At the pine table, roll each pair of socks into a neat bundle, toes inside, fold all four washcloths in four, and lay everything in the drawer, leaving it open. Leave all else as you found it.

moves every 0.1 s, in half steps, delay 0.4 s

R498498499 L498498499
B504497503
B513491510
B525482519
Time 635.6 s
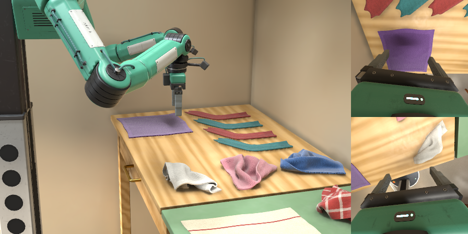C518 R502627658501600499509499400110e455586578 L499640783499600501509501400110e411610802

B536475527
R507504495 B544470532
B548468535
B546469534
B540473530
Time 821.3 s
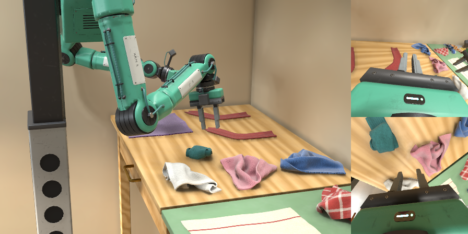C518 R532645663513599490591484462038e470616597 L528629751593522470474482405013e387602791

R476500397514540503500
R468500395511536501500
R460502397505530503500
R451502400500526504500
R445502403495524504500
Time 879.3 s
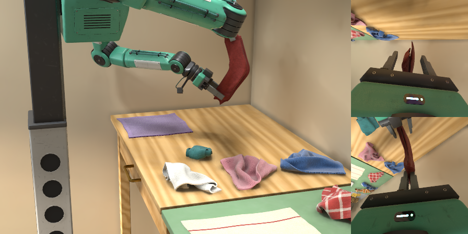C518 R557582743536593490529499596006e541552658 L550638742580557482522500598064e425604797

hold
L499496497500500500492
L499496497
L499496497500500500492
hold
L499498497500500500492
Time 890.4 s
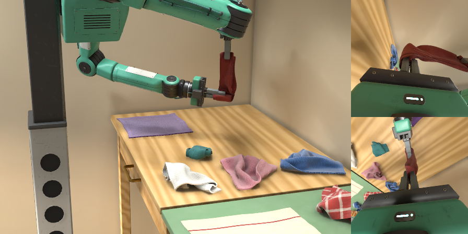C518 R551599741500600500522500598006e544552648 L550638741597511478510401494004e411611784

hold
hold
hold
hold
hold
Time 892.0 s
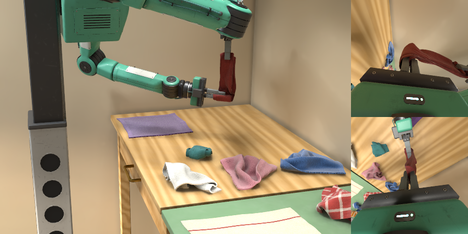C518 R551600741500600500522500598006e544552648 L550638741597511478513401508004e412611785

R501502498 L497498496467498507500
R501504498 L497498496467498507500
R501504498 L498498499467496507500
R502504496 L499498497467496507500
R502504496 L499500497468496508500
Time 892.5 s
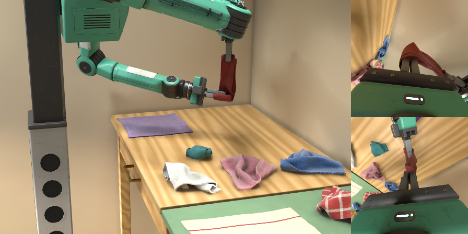C518 R553602742500600500522500598006e544553649 L551638741597511479519410540004e412611784

R502504496 L498500499468496508500
R501504498 L497498496467496507500
R499504497 L496498498467496507500
R498504499 L498498499467496507500
R497502496 L498498499467496507500
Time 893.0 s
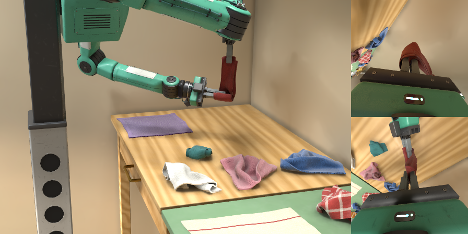C518 R553604742500600500522500598006e543553649 L551638741597511478523428566004e412611784

R497502496 L499498497468498508500
R497504496 L499498497468498508500
R498504499 L499498497467496507500
R498502499 L499498497467496507500
R497502496 L497498496467496507500
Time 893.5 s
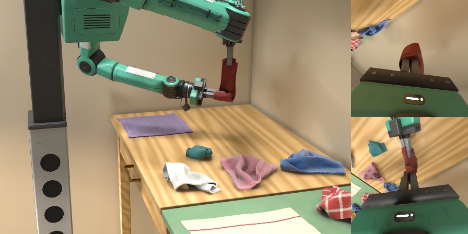C518 R554605742500600500522500598006e543554649 L550638741597511478524453585004e412611785

R497504496 L496498498467496507500
R497504496 L498498499468496508500
R497504496 L499498497468496508500
R497504496 L497500496467496507500e507500504
R497504496 L498500499467496507500
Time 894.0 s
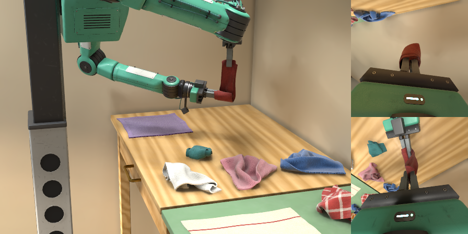C518 R553607742500600500522500598006e543555649 L550638741597511478524479595004e412611785

R499504497 L498498499467498507500
R498504499 L499498497467498507500
R496504498 L499498497468496508500
R497504496 L499498497468496508500
R497506496 L497498496467496507500
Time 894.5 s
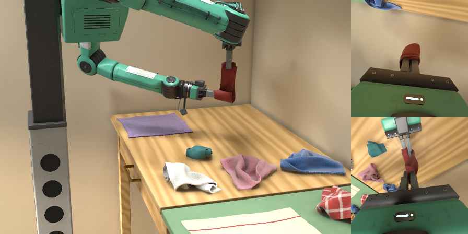C518 R553609742500600500522500598006e542556649 L550638741597511479520513597004e412611786

R497508496 L497498496467496507500
R496508498 L498498499467496507500
R496506498 L498498499467496507500
R496506498 L499498497471498507500
L499498497481498506500
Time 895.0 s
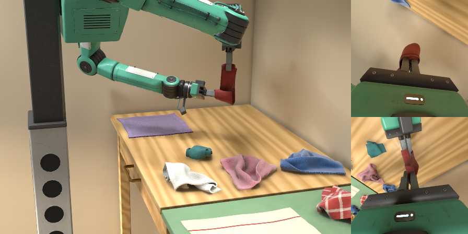C518 R553611742500600500522500598006e542557649 L550638741597511478515543589004e412611785

hold
hold
hold
R494498494 L497498496491500500500e510494512
R490500493 L497498496481500501500
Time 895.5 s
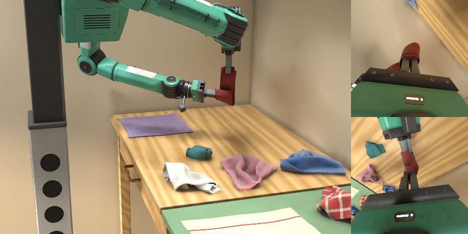C518 R553613742500600500522500598006e541558649 L550638741597511479510564576004e412611785

R489502492 L498498499478498504500
R489502492499502502500 L498498499477498506500
R487500491 L497498496477498506500
R486500492502500501500 L499498497477498506500
R490504490 L498498499478498507500
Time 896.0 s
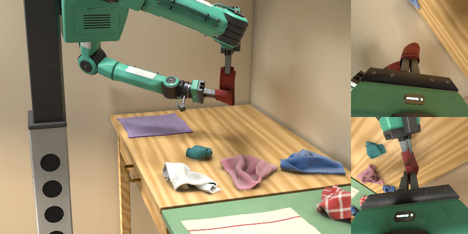C518 R552614742500600500522500598006e541559648 L550638741597510478509570571004e413610787

R493506487 L498498499486498504500
R495504488 L499498497486498504500e486518463
R496502491 L501502498485496508500e466536410
R494502490 L499500497481498506500e460542366
R495504488 L496496498477498501500e474526396
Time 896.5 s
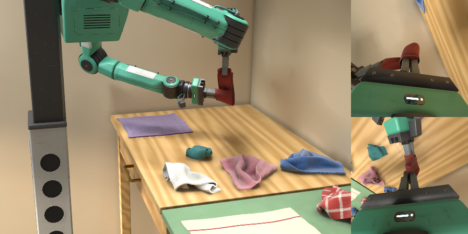C518 R549615740499600500523500597006e541560646 L550638741597510478504583555004e413610787

R495506488 L496496500477496501500
R494508490 L500498500478496504500
R493510492 L500500500477498506500
R493512487 L500500500484500505500
R491514482 L498498499
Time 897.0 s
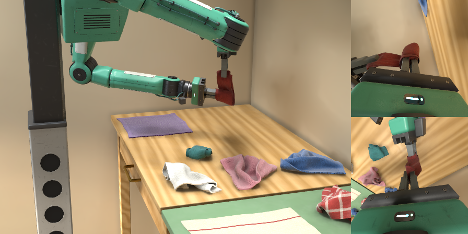C518 R548616738499600501523500597006e541561644 L550638741597511477500591542004e406617766

R491516479
R491518482
R494518486
R495518488
R494516490
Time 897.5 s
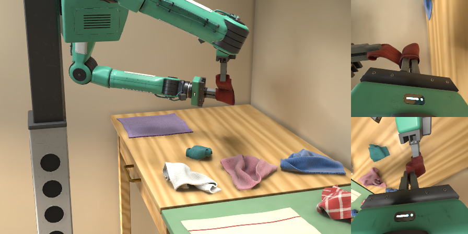C518 R547620735499600501523500597006e541563641 L550638741597510477496596528004e406616767

R495514493
R496508495
hold
hold
hold
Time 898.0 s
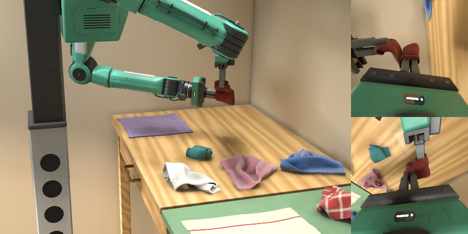C518 R546625732499600501523499597006e540566638 L550638741597510477496596528004e406616767

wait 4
R504500497
R508502498498498499500
R512502499
R512502499
R512502499497500501500
R512500499
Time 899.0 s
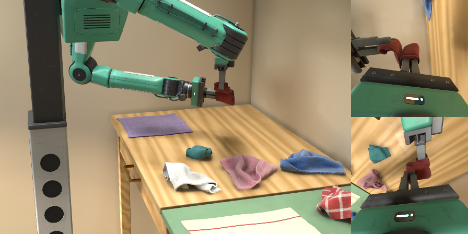C518 R546627732499600501523499597006e540567639 L550638741597510477496596528004e406616767

R507498499498500499500
hold
hold
R503496499501500498510
R505494503501500498516
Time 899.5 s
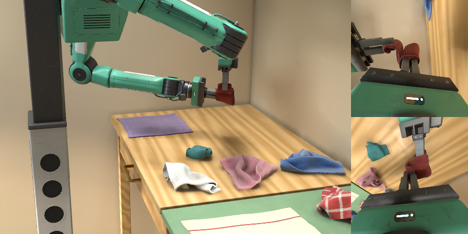C518 R550628733499600499522501598006e540566640 L550638741597510477496596528004e406616767

R506492506
R507492508500498500520e504488514
R508492511
R507494513500500500520
R505494516
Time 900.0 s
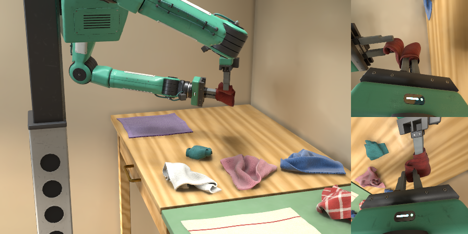C518 R551627733500600500522500597022e540565641 L550638741597510478496596528004e406616767

R507494517500500500519
R505494521
R506496523500500500520
R507496526
R505496525
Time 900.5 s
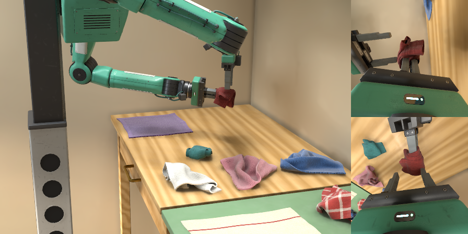C518 R553626737500600500522500598072e540563646 L550638741597510478496596528004e406616768

R501496514
R500498504
R499498497
hold
hold
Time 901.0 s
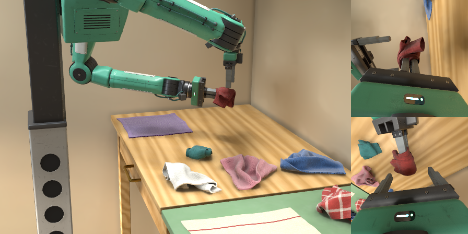C518 R555625744500600499522501598100e539562652 L550638741597510478496596528004e406616768

hold
hold
hold
hold
hold
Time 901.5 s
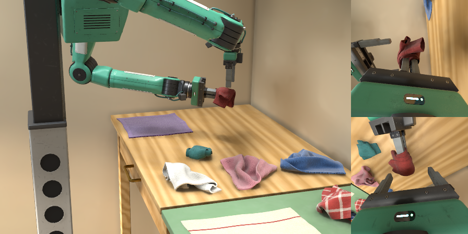C518 R555625744500600499522501598100e538562653 L550638741597510478496596528004e406616768

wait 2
R498514499
R497530501501500498497
R495536502
R496534500
R494534499502500501500
R495534497502502501493
R497530496
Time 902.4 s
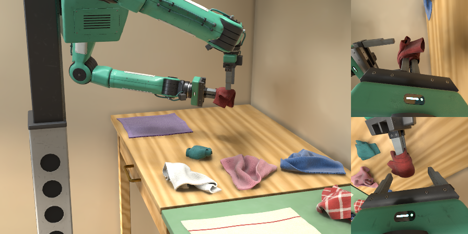C518 R555630745500600500522500598097e537564654 L550638741597510478496596528004e406616768

R497528496501500498492
R496528495
R494526494500500500493
R494526494
R492524494
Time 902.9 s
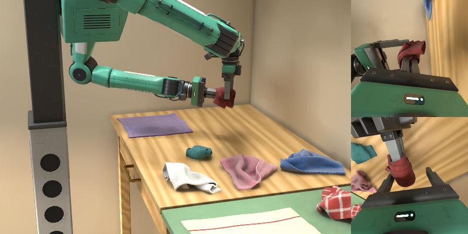C518 R554639745500600500522500597082e534568655 L550638741597510478496596528004e406616768

R494514494
hold
hold
hold
R498498495500500500487
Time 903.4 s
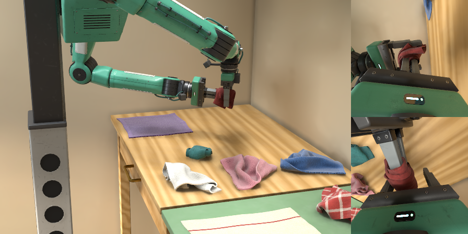C518 R553646744500600500522500597075e532571655 L550638741597510478496596528004e406616768

R496500491500500500473
R497500489
R497498489500500500481
hold
R497498496502500501490
R498498499503500499490
hold
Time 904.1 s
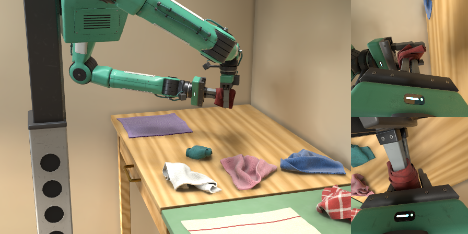C518 R553647742500600500522500597039e533572653 L551638742597510478496596528004e406616768

hold
R498498499497498501490
hold
R497498501500500500500
hold
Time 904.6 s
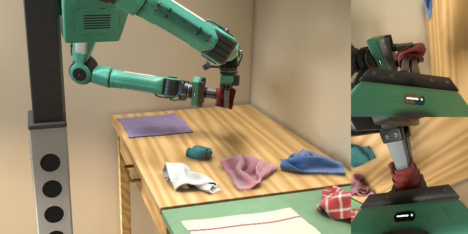C518 R553647742500600501523499597033e533572652 L550638741597511478496596527004e406616768

R498498499
hold
hold
hold
R498498499500498500506 L498496495501500498506
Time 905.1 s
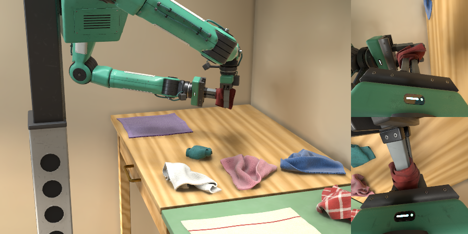C518 R553647742500600501523499597033e533572652 L550638742597511478496596527004e406616768

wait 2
R498498499500500500506 L496496495
L495496497
L493496496
L493496496
L490496497
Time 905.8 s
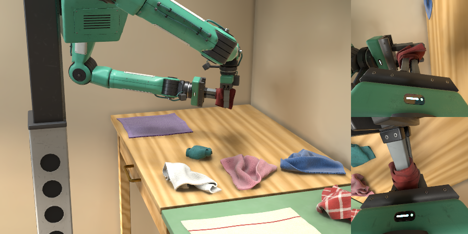C518 R553647742500600501522499598034e533572652 L550638741597510479496596528004e406617767

hold
hold
hold
hold
hold
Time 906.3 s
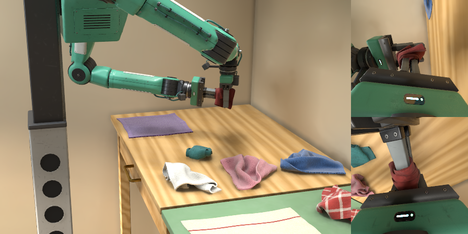C518 R552647742500600501522499598034e533572652 L550638742597510479496596528004e405617767

hold
R499498497
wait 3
R499498497
hold
L495498497
hold
R499498497500500500490
R501498498
R504500497497500501512
R505498498
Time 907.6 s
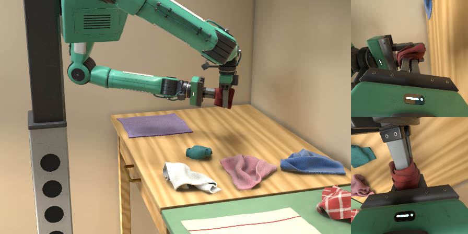C518 R552647742500600501522499598034e533572652 L549638742597510478496596528004e404617766

hold
hold
R501496498500500500497
R503496499500500500509
R504496500
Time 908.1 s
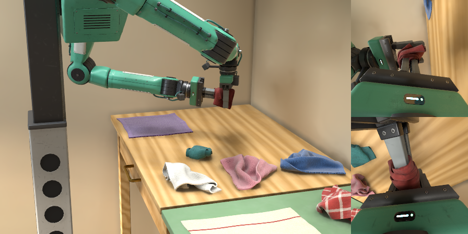C518 R552647742500600500522500598045e533572653 L549638742597510478496596528004e404617766

R503498499
R501498498
hold
hold
hold
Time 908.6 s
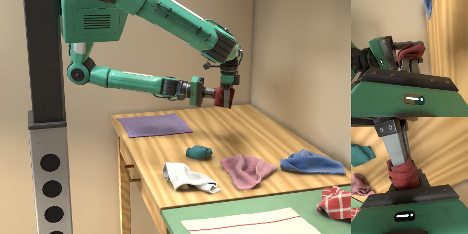C518 R553646742500600500522500598044e533572653 L549638742597510478496596528004e404617766

hold
R499498497500500500495
hold
R499498497500500500495
hold
R498498499500500500495
hold
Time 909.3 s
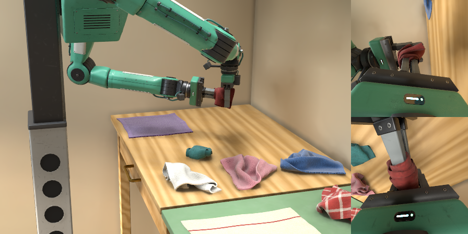C518 R553647742500600500522500598039e533572653 L549638742597510478496596528004e404617766

R497498501500500500495
hold
R497496501500500500495
hold
R496498500500500500495
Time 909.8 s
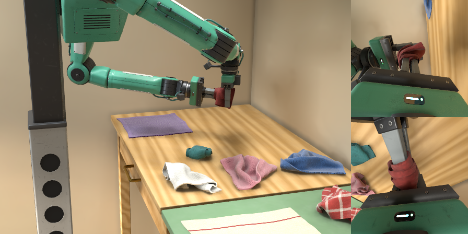C518 R554647742500600499522501598027e533572653 L549638742597510479496596528004e404617766

hold
R496498500500500500495
hold
R497498501500502500495
hold
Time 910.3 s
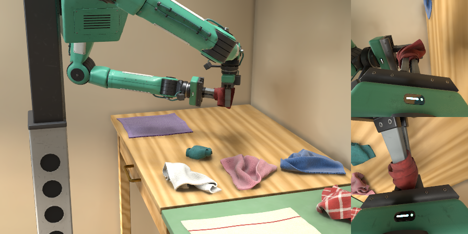C518 R554647742500600499522501598022e533572653 L549638742597510479496596528004e404616766

R495498502500500500495
hold
R496496500503500499495
hold
R496498500500500500504
hold
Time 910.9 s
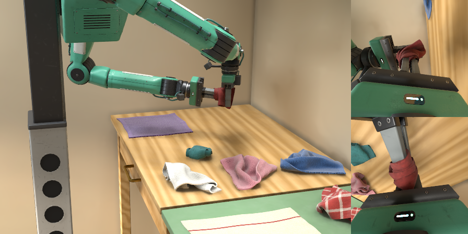C518 R554647742500600499522501597017e533572654 L549638742597510479496596528004e404616766

hold
hold
R495498502500500500492 L500496496500502500510
L498496495500502500508
hold
